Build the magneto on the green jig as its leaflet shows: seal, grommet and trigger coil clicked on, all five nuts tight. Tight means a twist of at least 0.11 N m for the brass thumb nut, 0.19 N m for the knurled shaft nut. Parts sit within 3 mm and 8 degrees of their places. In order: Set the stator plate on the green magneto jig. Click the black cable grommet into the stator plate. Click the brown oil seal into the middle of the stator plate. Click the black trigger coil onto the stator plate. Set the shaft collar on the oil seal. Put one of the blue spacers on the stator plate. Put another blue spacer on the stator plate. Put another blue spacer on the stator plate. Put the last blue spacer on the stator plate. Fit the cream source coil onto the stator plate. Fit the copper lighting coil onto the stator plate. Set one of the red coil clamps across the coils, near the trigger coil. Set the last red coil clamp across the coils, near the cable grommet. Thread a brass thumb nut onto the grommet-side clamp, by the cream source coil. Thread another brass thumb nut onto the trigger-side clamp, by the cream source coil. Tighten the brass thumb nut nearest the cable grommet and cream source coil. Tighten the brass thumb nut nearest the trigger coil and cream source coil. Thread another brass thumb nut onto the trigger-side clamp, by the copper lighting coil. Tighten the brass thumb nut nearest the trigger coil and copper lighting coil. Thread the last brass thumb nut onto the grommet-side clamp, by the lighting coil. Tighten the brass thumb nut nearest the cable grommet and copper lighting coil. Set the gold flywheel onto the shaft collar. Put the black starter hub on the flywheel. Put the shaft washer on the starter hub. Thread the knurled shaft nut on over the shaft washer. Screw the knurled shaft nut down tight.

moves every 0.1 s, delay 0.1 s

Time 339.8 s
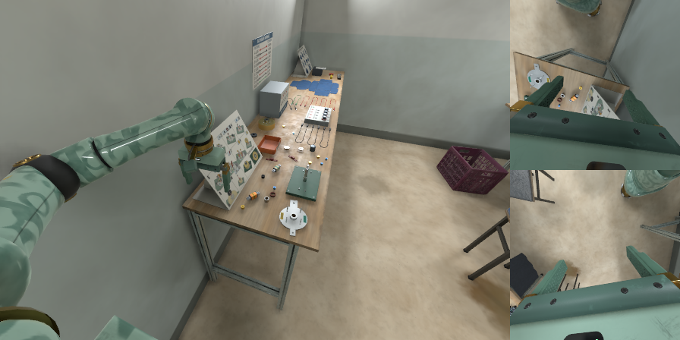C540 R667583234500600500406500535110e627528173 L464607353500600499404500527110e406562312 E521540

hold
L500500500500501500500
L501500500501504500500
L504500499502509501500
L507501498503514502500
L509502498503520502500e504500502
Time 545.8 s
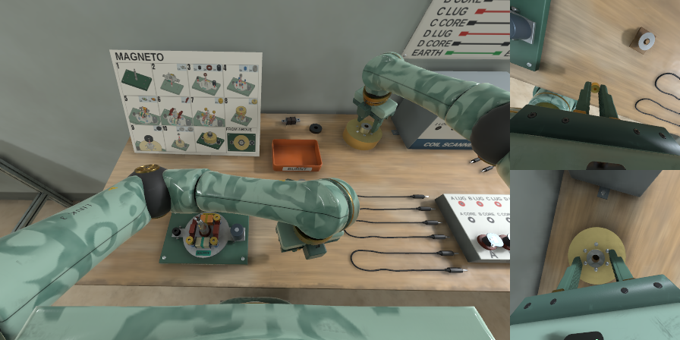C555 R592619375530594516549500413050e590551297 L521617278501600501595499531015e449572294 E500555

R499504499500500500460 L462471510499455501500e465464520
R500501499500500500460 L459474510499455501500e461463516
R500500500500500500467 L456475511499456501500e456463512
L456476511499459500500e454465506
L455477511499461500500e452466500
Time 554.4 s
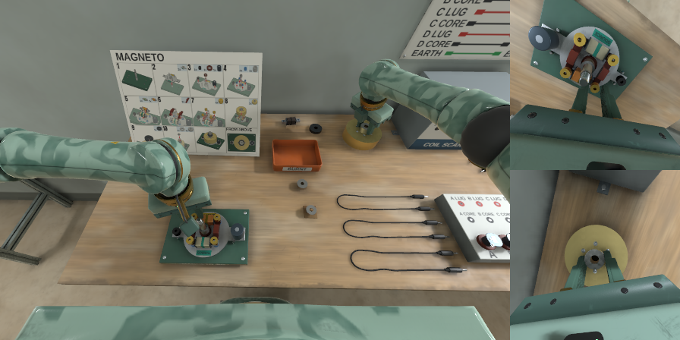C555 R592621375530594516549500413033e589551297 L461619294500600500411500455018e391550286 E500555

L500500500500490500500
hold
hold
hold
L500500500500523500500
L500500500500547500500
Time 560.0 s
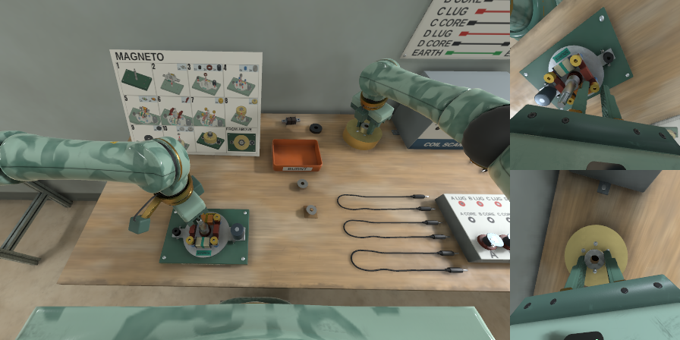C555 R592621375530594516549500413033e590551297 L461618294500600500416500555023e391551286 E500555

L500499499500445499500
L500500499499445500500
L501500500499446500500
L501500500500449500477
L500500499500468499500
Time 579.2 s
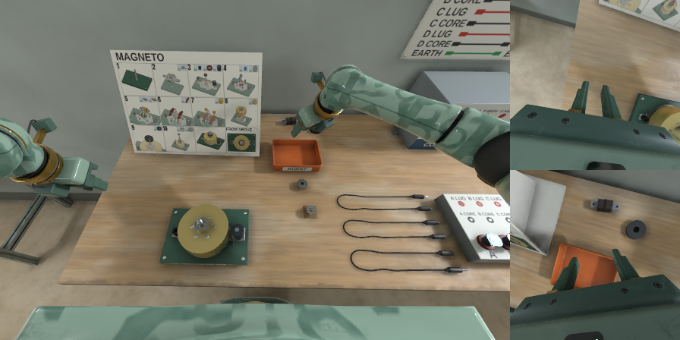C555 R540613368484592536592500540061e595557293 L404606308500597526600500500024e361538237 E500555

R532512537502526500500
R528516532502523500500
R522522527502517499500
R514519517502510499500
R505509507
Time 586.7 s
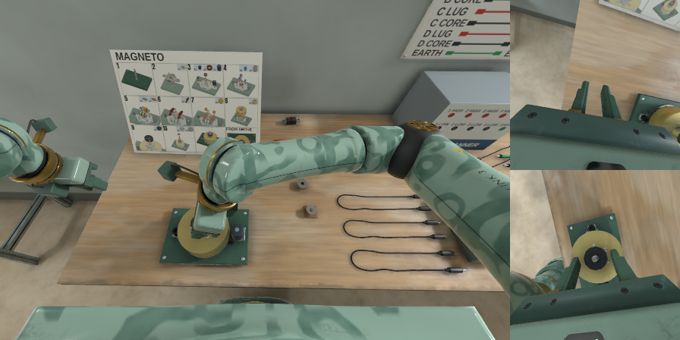C555 R469601287458591501503500600056e564557302 L404606308500597526600500500024e361537237 E500555

R534487517500513499500 L511500499499500500520
R535493518499516498500 L530502499498501500500
R536497518499517497500 L543503499498503500500
R539500520499518497500 L549504498498503500500
R544501522499518498500 L553504498497503501500
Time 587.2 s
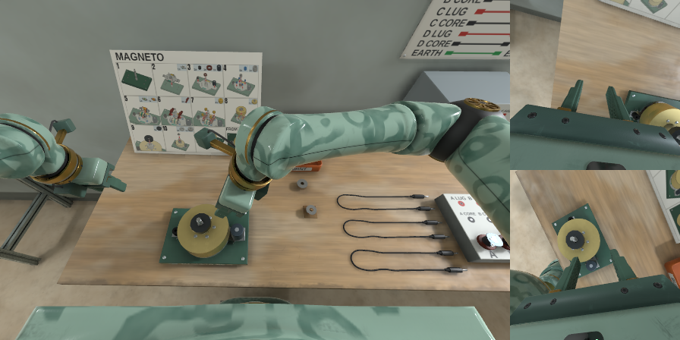C555 R487595296463592512530500595056e582551300 L418607307501597523600499497044e365544249 E500555

R548501523499518498500 L553504498497503501500
R551501522499518498500 L553504498497503500500
R552502520499518498500 L553504497497503499500
R552502517499518497500 L553504497497503500500e535511545
R552502514499518497500 L552504498497503500500
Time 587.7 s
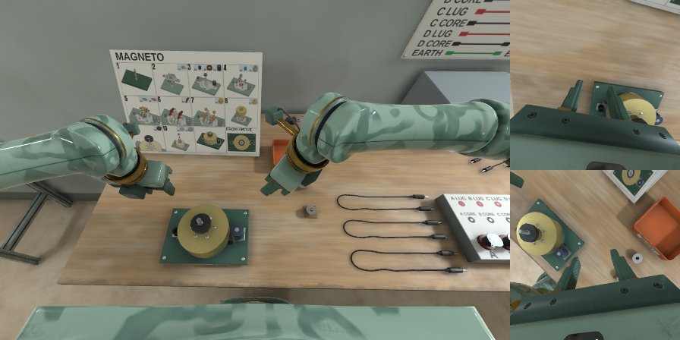C555 R514596308471593522561501579056e605547290 L448610306502598518600500492044e381554275 E500555

R553502511499518498500 L552504498497503500500
R554502508498518498500 L553504497497503500500
R555502504498518498500 L553504497498503500500
R554502502499518498500 L552504497498503499500
R554502499498518499500 L552504497497503499500
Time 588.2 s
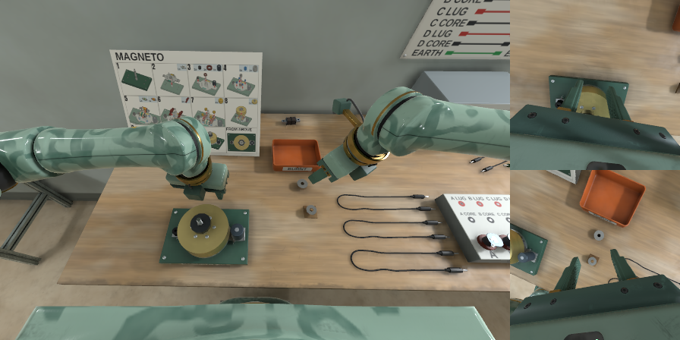C555 R544597313483595527584500553056e623543271 L477612305501599512599501486044e407558294 E500555

R554502496498518499500 L552504498497503500500
R552502495498518499500 L552504498497503500500e552507512
R547502496498518499500 L552503497497503500500e551508507
R542503496498518499500 L552504497497503499500
R537504496498517499500 L552505498497504499500
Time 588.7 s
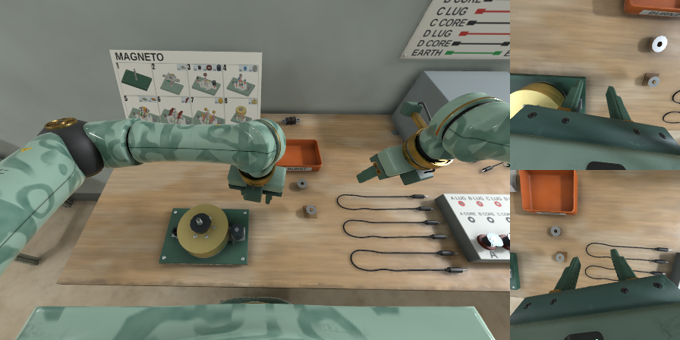C555 R572599312493596528598501521056e634539251 L506615304500600506598501480044e436561300 E500555

R534507496498515499500 L552507498497504500500
R534513496499511499500 L551508498497504500500
R527512497500506499500 L547512498497504500500
R512505498500502499500 L538517498
L525515499499501499500
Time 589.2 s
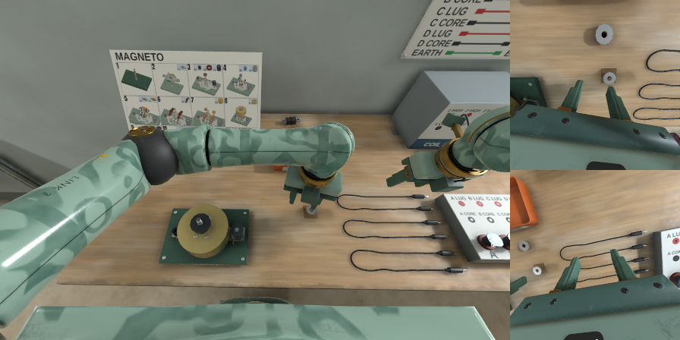C555 R589604310500597526600500501056e636538242 L534620303499600500596501473044e464563295 E500555

L510508500
R499499500500500500500
hold
hold
hold
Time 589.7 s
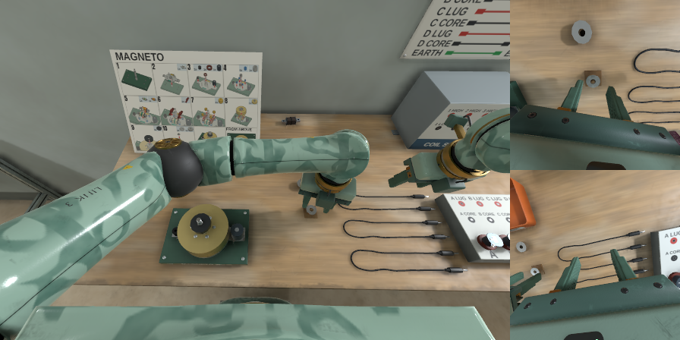C555 R589604310500597526600500500056e636538242 L538623303500600499596500473044e467565293 E500555

hold
L499500501
hold
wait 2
L498511500
L497521500
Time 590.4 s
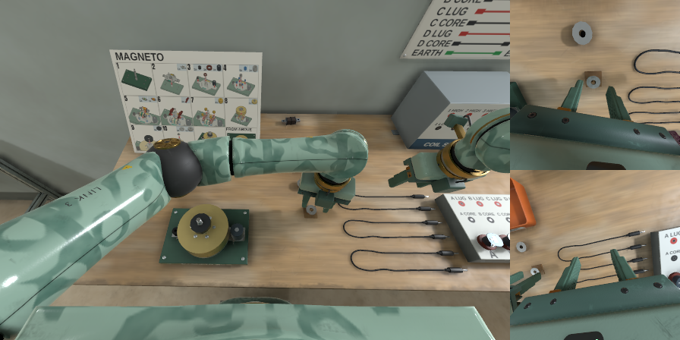C555 R589604310500597526600500500056e636538242 L538624303500600500596500473044e466566293 E500555

L497517500
L499508500
hold
hold
L500500499500500500460
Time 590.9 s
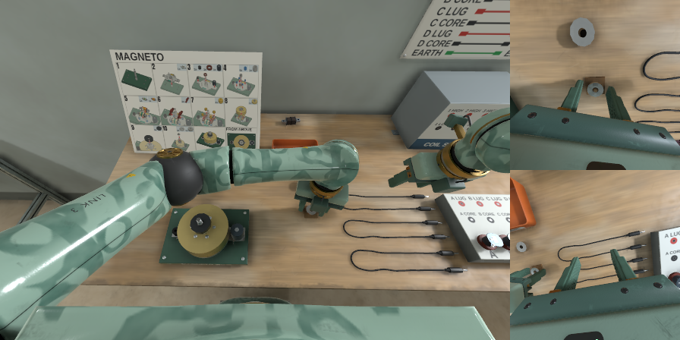C555 R589604310500597526600500500056e636538242 L537630303500600500596500473044e466568291 E500555

L500500500500500500460
L500499500500500500460
L500499499500500500490
L500499499500500500490
L500500500500500500490
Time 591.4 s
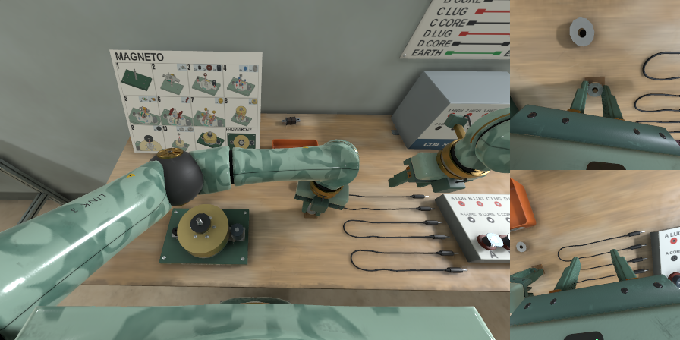C555 R589604310500597526600500500056e636538242 L537630303500600499596500473026e466568291 E500555

hold
hold
L499499499
hold
hold
hold
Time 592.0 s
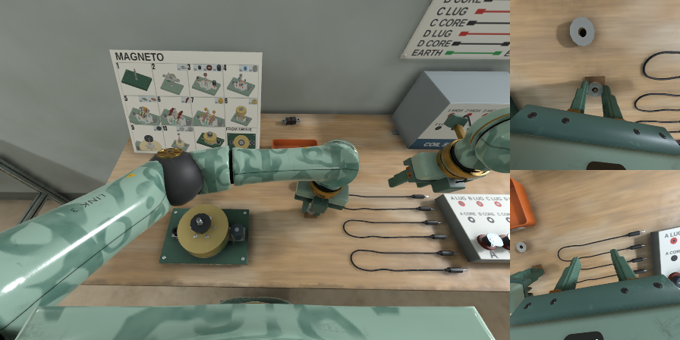C555 R589604310500597526600500500056e636538242 L537630303500600499596500473026e466568291 E500555

L495483499
L487466497501500500500
L475464494
L464469491
L458475490
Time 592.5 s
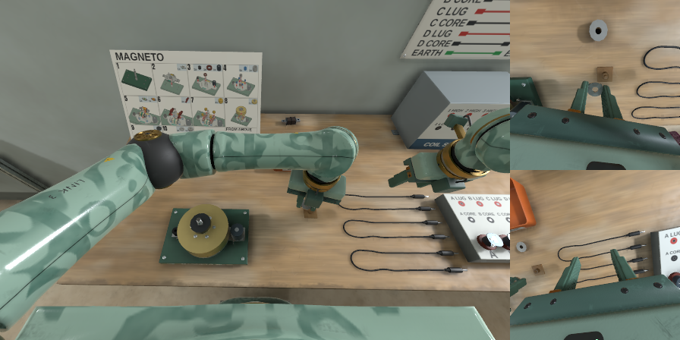C555 R589604310500597526600500500056e636538242 L527616301501600501596500473025e454562298 E500555

L456479490
L454481489e456489507
L453483488
L453484488
L453485489
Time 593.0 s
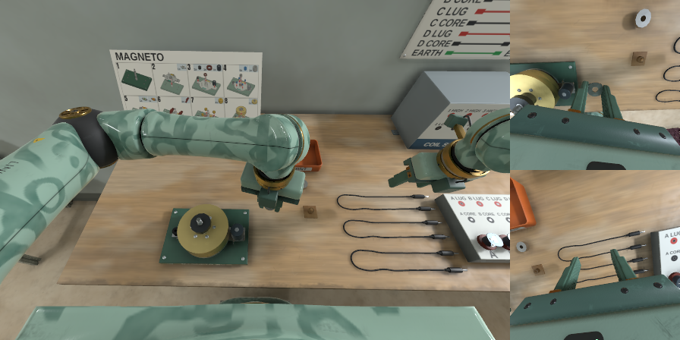C555 R589604310500597526600500500056e636538242 L502606295501600500596499473025e430555301 E500555

L453486489500500501500
L453487488
L452489488e453492486
L452493489
L459503490
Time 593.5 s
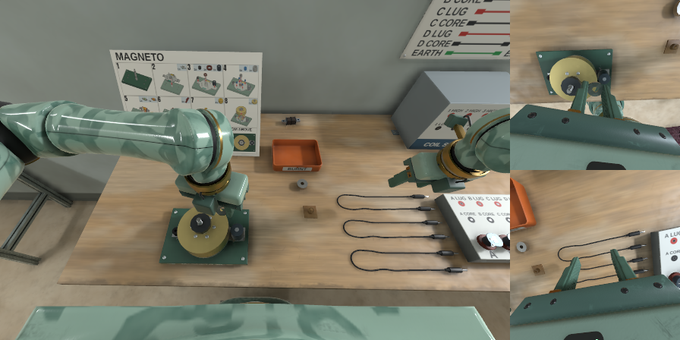C555 R589604310500597526600500500056e636538242 L477600289501600500596499473025e404550295 E500555

L469511492
R500500500 L483509495
hold
hold
hold
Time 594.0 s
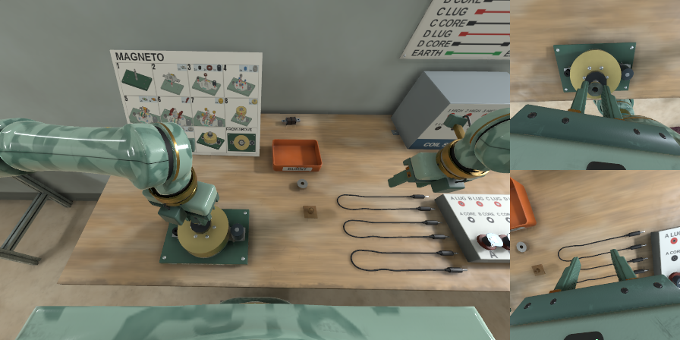C555 R589604310500597526600500500056e636538242 L468603287500600500596500473025e396552290 E500555

L500504500
L501509500
L501512500
L500514499
L500514499
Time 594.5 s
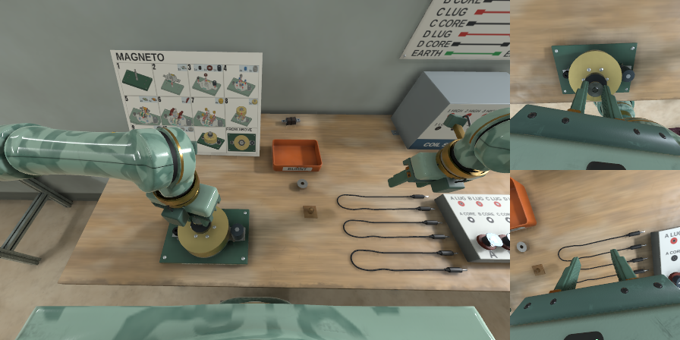C555 R589604311500597526600500500056e636538243 L469607287500600500596500473026e396555289 E500555

hold
hold
hold
L500502501501500500513
hold
hold
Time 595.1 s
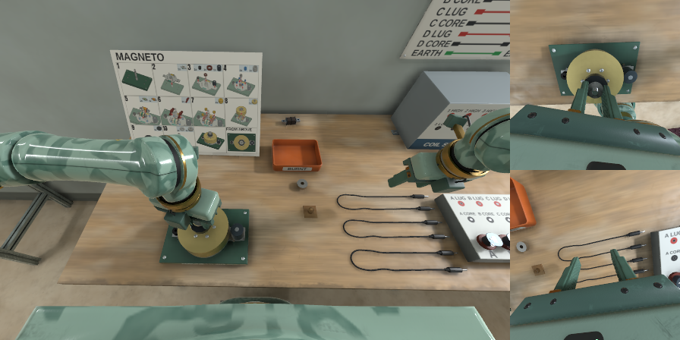C555 R589604310500597526600500500056e636538243 L469609287500600500596500473038e396556289 E500555

hold
R497500500500500500491 L499499500
R483504504498500500500 L498485501
R468507509496500500500 L496471505501499499500
R459509511495501500500 L484473517503497499500
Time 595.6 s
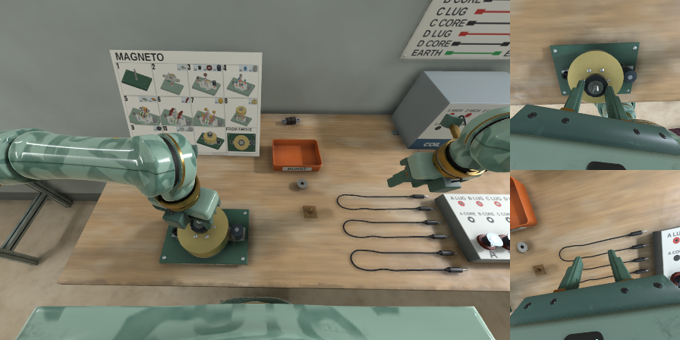C555 R584605312500597524600500500047e634541251 L468604287500600500596500473038e395551289 E500555

R455509511494501500500 L472483528504495499500
R453509511494500500500 L466492534505494499500
R454510512494500500500 L464498534505495499500
R455511512494500500500e467507544 L462501532505495500500
R455511511494500500500 L459503528505495500500
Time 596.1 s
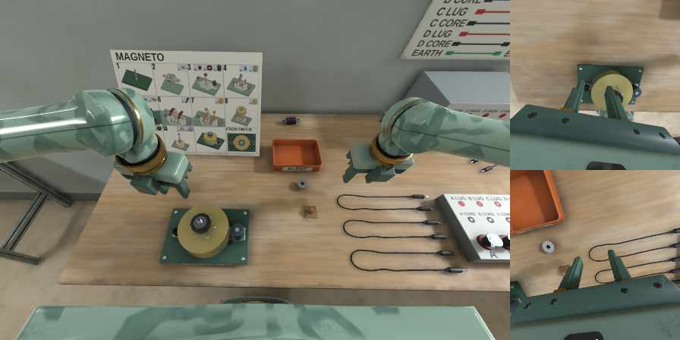C555 R559611318501599512600500499047e619547276 L452598303502600508598500482038e380547276 E500555

R455513511493500501500 L455503520505495500500
R458515510493501501500 L453502512505495500500
R466519508495501500500 L452502505505495499500
R474521506497500500500 L451502498505495500500
R486513503 L452503494505495500500
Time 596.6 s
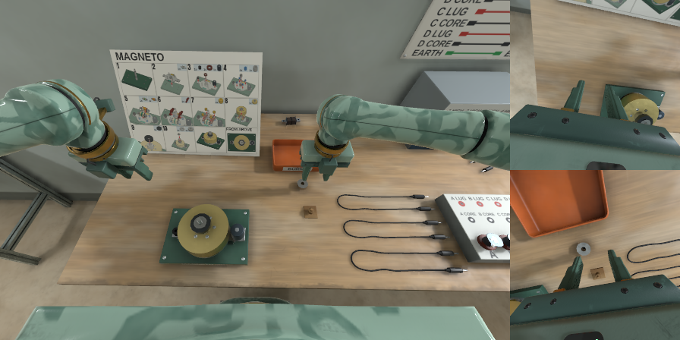C555 R537620323501600500600499499047e599554291 L426600311502598517600500492038e367544254 E500555

L454506492505495500500
R501500499 L460512492505495500500
L470516494504496500500
L483511497
hold
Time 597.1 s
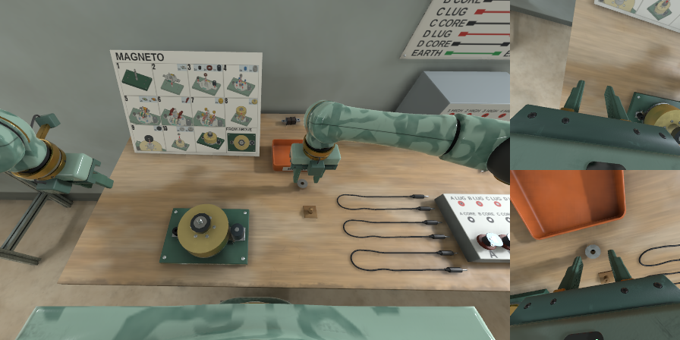C555 R535622324500600500600500499047e598554292 L405606308500597526600500500038e361538237 E500555

hold
hold
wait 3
L501499500
hold
hold
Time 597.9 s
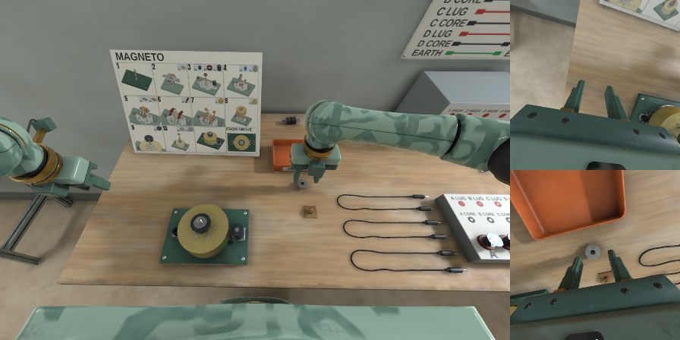C555 R535622324500600500600500499047e598554292 L404606308500597526600500500038e361538237 E500555

R498509500
R496518501
R497518500
R499514500 L500500499
R500509499
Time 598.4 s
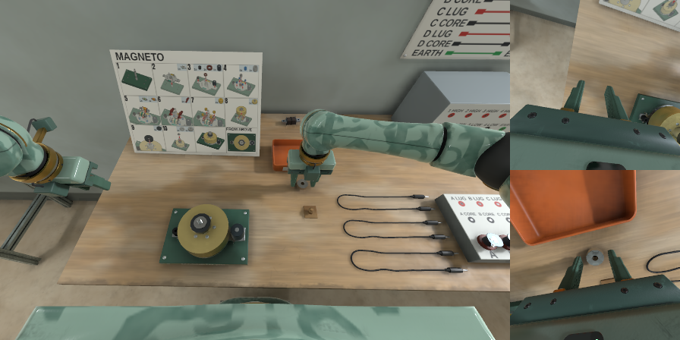C555 R533630324500600500600500499047e596559291 L404606308500597526600500500038e361538237 E500555

R501504499
hold
R500500500
R500500500500500500460
R500500500500500500460
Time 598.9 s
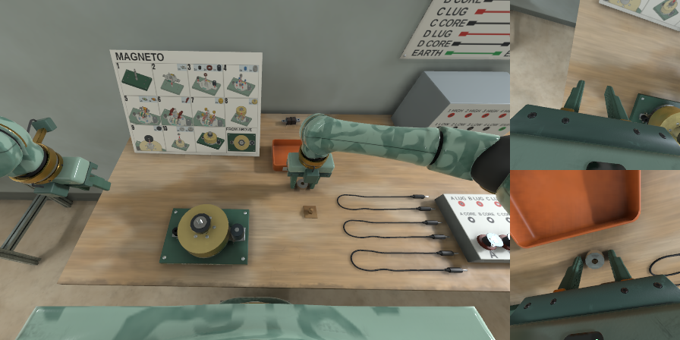C555 R534631324500600500600500499045e596560291 L404606308500597526600500500038e361538237 E500555

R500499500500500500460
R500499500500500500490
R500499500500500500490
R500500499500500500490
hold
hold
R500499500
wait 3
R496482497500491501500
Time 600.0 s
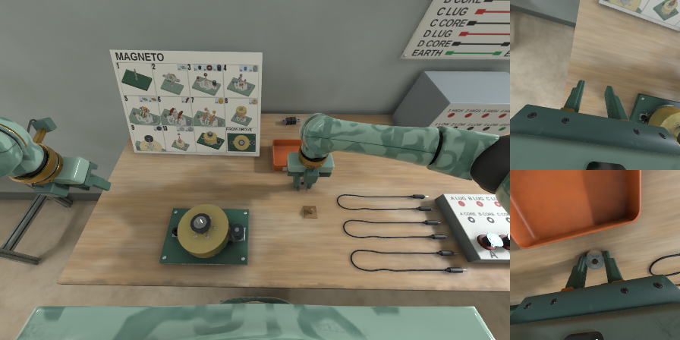C555 R534631324500600500600500499031e596560291 L404606308500597526600500500038e361538237 E500555

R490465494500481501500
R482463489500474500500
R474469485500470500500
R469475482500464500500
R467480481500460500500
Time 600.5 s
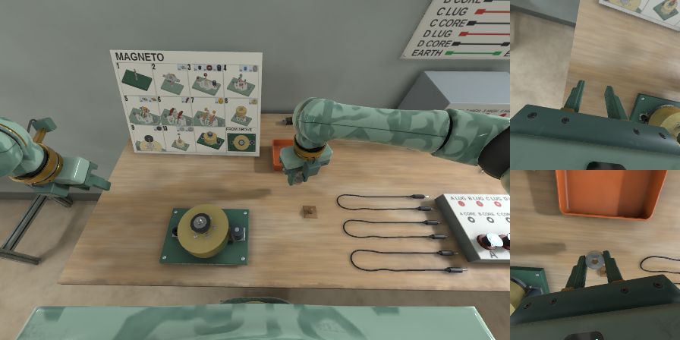C555 R524615319500600500591500542031e592552296 L404606308500597526600500500038e361538237 E500555

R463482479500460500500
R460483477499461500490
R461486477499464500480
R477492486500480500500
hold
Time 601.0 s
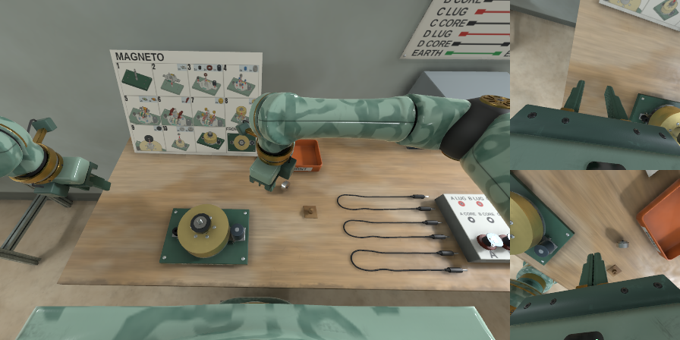C555 R505607307500600500541500591000e577550302 L404606308500597526600500500038e362538237 E500555

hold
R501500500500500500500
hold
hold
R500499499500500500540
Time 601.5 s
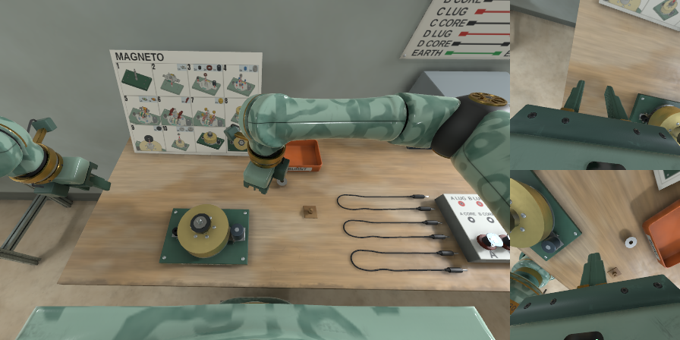C555 R504607307501600500539499592000e577550302 L404606308500597526600500500038e362538237 E500555

R500499499500500500540
R500500500500500500540
R500500500500500500513
hold
hold
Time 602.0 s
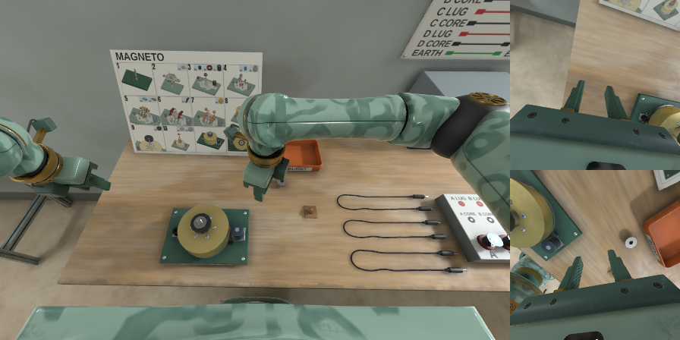C555 R504606307501600500539499592047e576550302 L404606308500597526600500500038e361538237 E500555

R501500500500501500500
R507506508500509500500
R515514518500518500500
R519517523500524500500
R519517524500527501500
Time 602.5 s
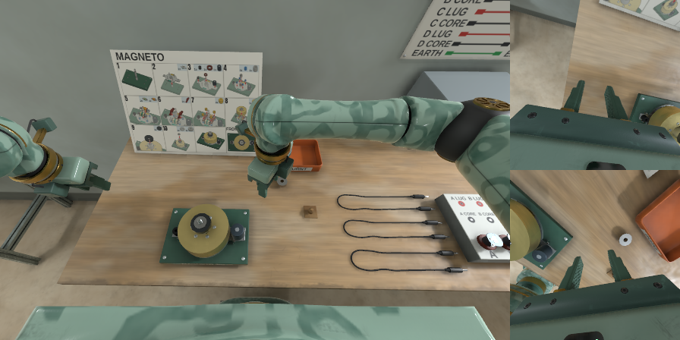C555 R509612314501600500560500580047e580552300 L404606308500597526600500500038e361538237 E500555

R517517522500527500500
R516516519501526500500
R515517519501519500500
R515519519501511500500
R510513512
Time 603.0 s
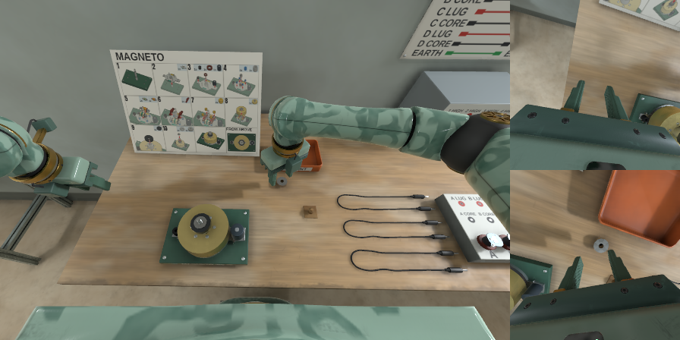C555 R518622325500600500587500550047e584557298 L404606308500597526600500500038e361538237 E500555

R504505504500501500500
hold
hold
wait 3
R499499499
hold
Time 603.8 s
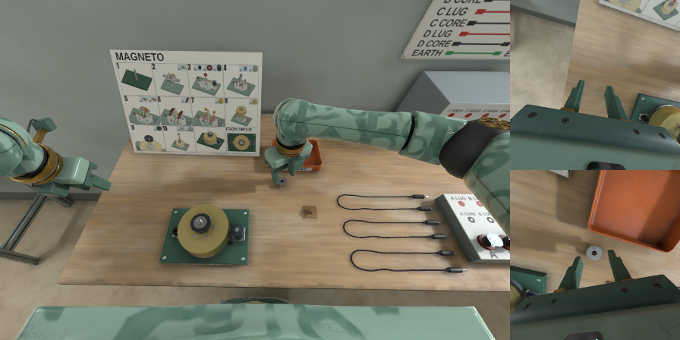C555 R519623326500600500587500549047e585558297 L404606308500597526600500500038e361538237 E500555

hold
R500512500
R500523499
R500520498
R500510499
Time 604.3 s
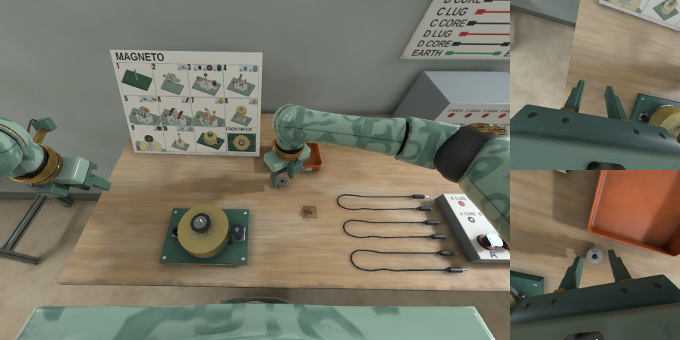C555 R519628326500600500587500549047e584561296 L404606308500597526600500500038e361538237 E500555

R500504500
R500501500
hold
R500500500500500500460
R500499499500500500460
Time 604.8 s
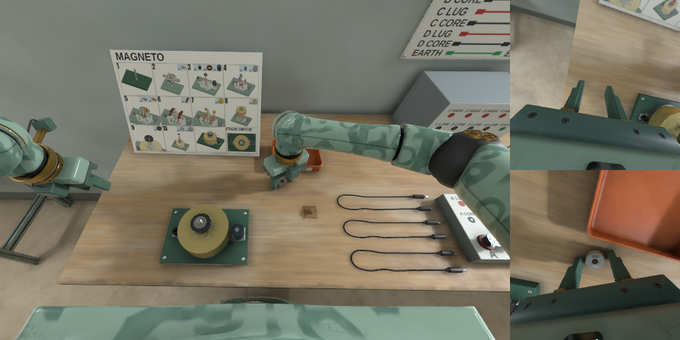C555 R519631326500600500587500549045e583562296 L404606308500597526600500500038e361538237 E500555

R500499499500500500460
R500499500500500500490
R500500500500500500490
R500499500501500500490
hold
hold
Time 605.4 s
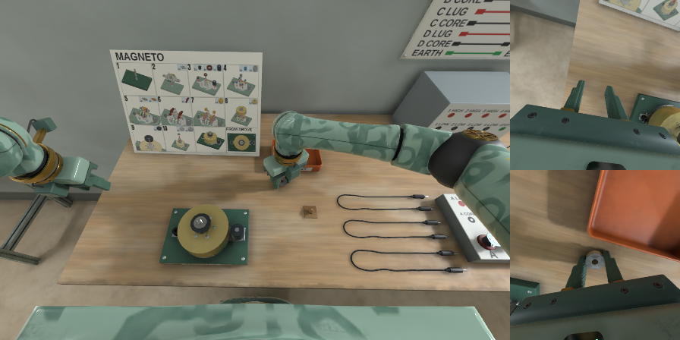C555 R518631326500600500587500549031e583562296 L404606308500597526600500500038e361538237 E500555

hold
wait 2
R496482497500492500500
R491465493500484501500
R484463487499478500500
R477468481499474499500
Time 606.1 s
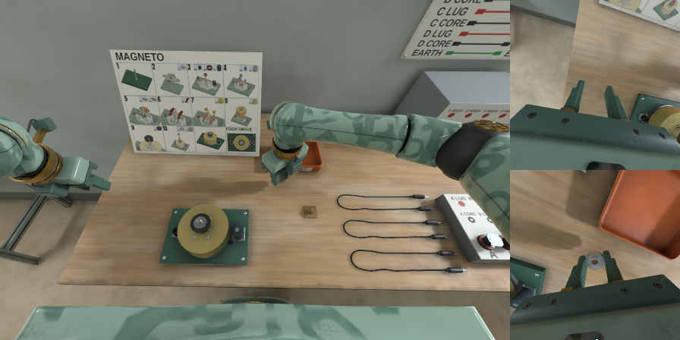C555 R515620323500600500575500566031e583557298 L404606308500597526600500500038e361538237 E500555

R472473478500469500500
R469477475500464500500
R467480473499463500500
R465481472499465500500
R463483471500467500500
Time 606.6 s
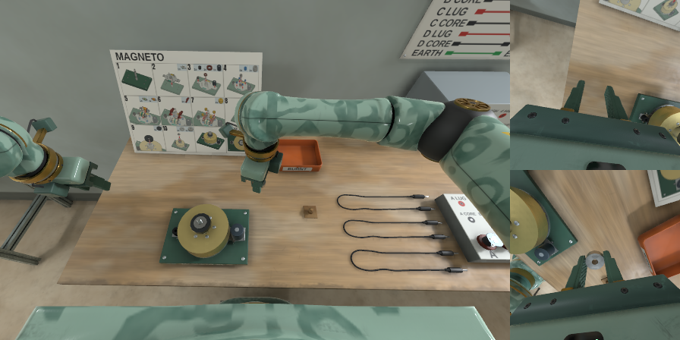C555 R497607309500600500519500598031e570552302 L404606308500597526600500500038e361538237 E500555

R463484471500468500500
R463485470500466501500
R464486471500464501500
R468489474499464500500
R472492478499466500500
